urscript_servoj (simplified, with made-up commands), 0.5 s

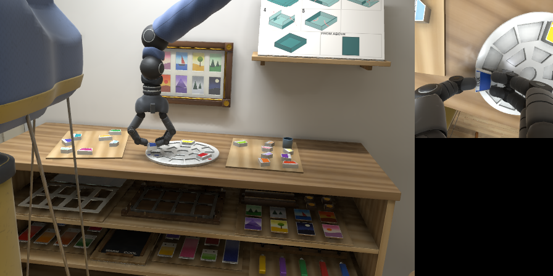R joints 96 39 -131 120 -54 -13 -124, 581 -223 844, 0 1 -100, 32 -95 -1, 24, tips 0 -25 159, 15 22 160, -15 22 160. Torso joints 822. Base. Camera -689 -570 1263, 95 12 -29, 13 -99 3
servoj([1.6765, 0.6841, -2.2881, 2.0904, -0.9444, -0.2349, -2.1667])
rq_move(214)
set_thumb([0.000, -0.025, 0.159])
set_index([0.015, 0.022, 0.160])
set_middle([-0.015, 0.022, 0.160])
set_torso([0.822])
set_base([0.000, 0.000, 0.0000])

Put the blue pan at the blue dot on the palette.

servoj([1.5802, 0.7628, -2.1605, 2.0818, -1.0393, -0.2753, -2.4198])
rq_move(239)
set_thumb([0.000, -0.019, 0.155])
set_index([0.015, 0.017, 0.158])
set_middle([-0.015, 0.017, 0.158])
set_torso([0.825])
set_base([0.000, 0.000, 0.0001])
